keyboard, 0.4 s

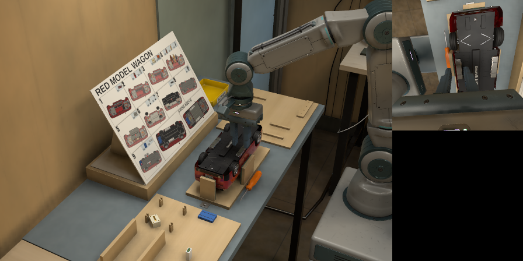R 110 841 1165, 4 100 -3, -88 5 48, 24. Camera 983, -1 57 82, 100 2 0

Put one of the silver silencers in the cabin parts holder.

> d4 f8 w6
